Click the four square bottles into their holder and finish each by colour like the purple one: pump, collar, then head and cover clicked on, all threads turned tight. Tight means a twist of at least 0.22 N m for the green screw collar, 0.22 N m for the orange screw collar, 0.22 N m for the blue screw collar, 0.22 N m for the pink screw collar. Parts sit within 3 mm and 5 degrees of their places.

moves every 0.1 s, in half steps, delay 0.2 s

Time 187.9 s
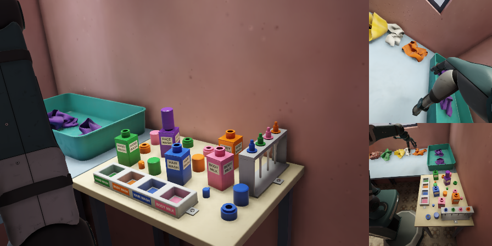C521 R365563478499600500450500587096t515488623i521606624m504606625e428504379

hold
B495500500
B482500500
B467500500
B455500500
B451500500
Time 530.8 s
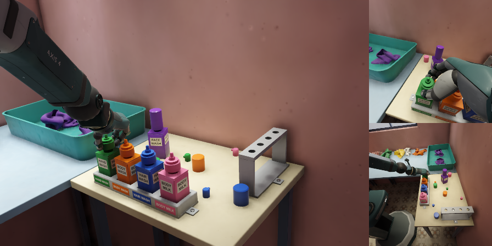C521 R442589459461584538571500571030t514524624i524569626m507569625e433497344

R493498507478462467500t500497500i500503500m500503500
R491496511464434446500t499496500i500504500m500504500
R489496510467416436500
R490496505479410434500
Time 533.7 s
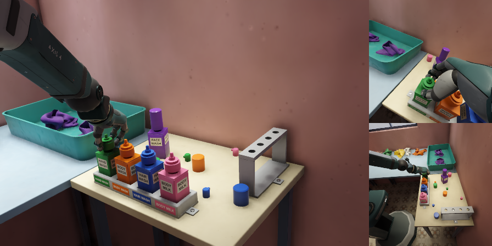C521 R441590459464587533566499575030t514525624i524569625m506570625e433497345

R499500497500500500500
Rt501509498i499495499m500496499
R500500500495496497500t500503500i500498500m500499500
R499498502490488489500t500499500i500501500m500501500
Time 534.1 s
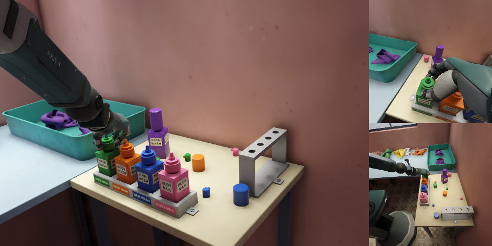C521 R442590459461583539571500571030t515524624i524570625m507570624e433497344

R494496506477462466500t500497500i500503500m500503500
R491496511465432444500
R489496510467416436500
R488496507479410434500t500499500
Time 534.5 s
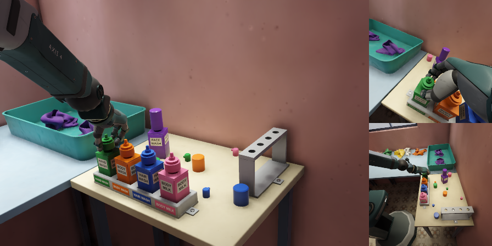C521 R442590459471594520554499584035t515522624i524572625m507572624e433498346

R487498501493408434500
R488500497503410433500t500499500m500501501
R488502492517414430500i500501500
R489504491526422431500
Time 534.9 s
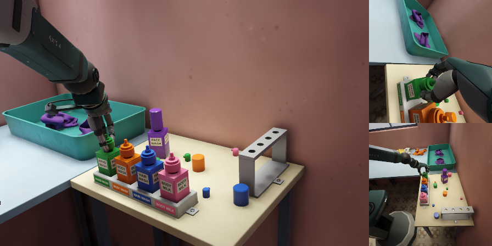C521 R441590459510600501498499600037t515521624i524573625m507573624e432499350

R493504493518454457500
R497500498507484485500
hold
R500500500500500500500
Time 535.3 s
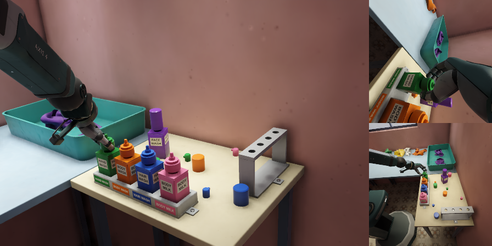C521 R441590459546584529446500584038t515520624i524574625m507574625e431497346

Rt500504500i499495500m500495500
R500500500499502502500
R500500500497504505500t500504500i500495500m500495500
R502500501491512513500t501500500i500499500m500499500
R502498504486526525500t501505499i500498499m500498499
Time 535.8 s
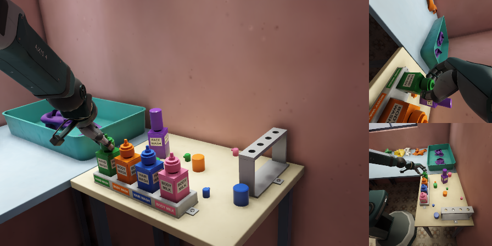C521 R441589459546584529446500584033t515522624i524571625m507571625e431497345

R507498507483548544500t501510498i499496499m499495498
R510496507482570557500t501513498i499495499m499494498
R511498505488582563500
R513500501498586563500i500494499m500493499
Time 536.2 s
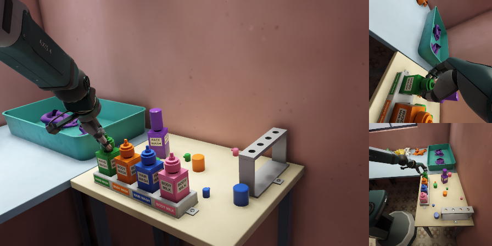C521 R440590459536592517459499591032t515523624i524569625m507570625e431498348

R511502498510586561500t501512497
R512504493520584561500m500493498
R509506489532580561500i499495499
R508506488539570558500
